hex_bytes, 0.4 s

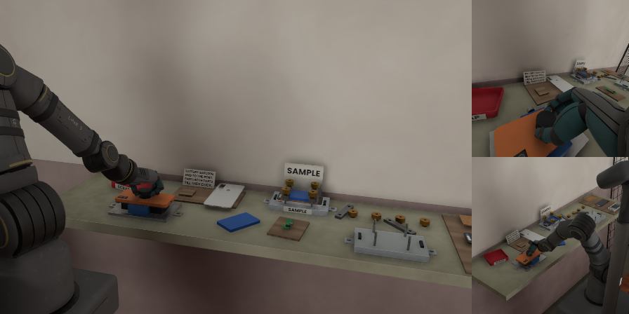R -229 457 1118, -15 82 55, 94 -5 33, 26, tips 13 18 104, 18 58 105, 4 56 105. Base. Camera 512, 1 30 95, 100 -2 0

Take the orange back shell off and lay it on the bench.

85380A795800800800DC78088257EF8007E97EB7FC7F27FA800800800
